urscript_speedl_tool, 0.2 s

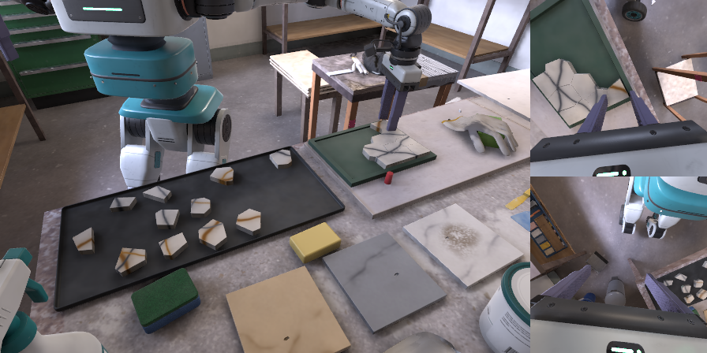R -599 217 687, 0 100 0, 98 0 -21, 128. L 333 460 790, 0 100 0, -8 0 100, 52. Camera 508, -1 64 77, 100 2 0

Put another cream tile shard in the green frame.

speedl(in_tool([0.000, 0.000, 0.000, 0.00, 0.00, 0.00]), a=5) # right
rq_move(0) # right
speedl(in_tool([0.000, 0.000, -0.017, 0.00, 0.00, 0.00]), a=5) # left
rq_move(131) # left
